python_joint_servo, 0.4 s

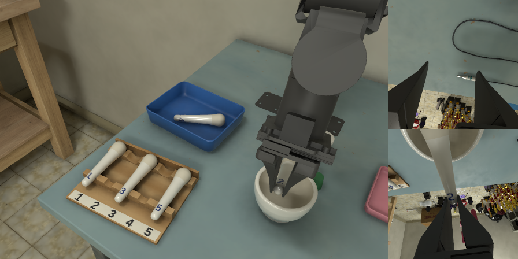R joints 12 -1 105 47 93 4, 399 -234 930, 47 5 -88, -12 99 -1, 13. L joints 1 26 76 80 90 2, 398 293 909, -2 0 -100, -2 100 0, 75. Camera 692 -185 1278, -62 -40 -67, -56 83 2
right.servo_j([0.206, -0.014, 1.838, 0.825, 1.616, 0.073])
right.gripper.move(0.013)
left.servo_j([0.014, 0.450, 1.321, 1.389, 1.566, 0.036])
left.gripper.move(0.075)

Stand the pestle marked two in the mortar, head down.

right.servo_j([0.231, -0.245, 2.159, 0.534, 1.644, 0.082])
right.gripper.move(0.008)
